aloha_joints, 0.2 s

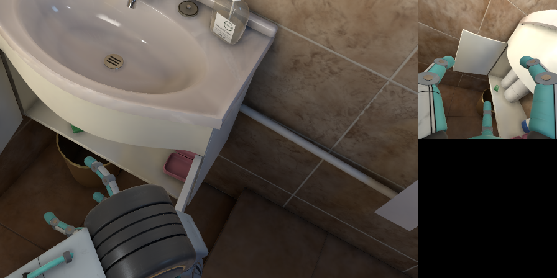R joints 36 50 121 34 101 -111, 444 2 286, 21 96 -16, 97 -22 -5, 128, tips 0 -72 147, 62 36 147, -62 36 147. Torso joints 195. Camera 187 -256 1124, 51 10 -85, 45 -88 17
[0.628, 0.879, 2.116, 0.592, 1.770, -1.933, 0.90, 0.000, -0.072, 0.147, 0.062, 0.036, 0.147, -0.062, 0.036, 0.147, 0.195]

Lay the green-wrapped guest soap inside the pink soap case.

[0.530, 0.837, 2.089, 0.591, 1.569, -1.707, 0.79, 0.000, -0.065, 0.146, 0.053, 0.031, 0.146, -0.053, 0.031, 0.146, 0.195]
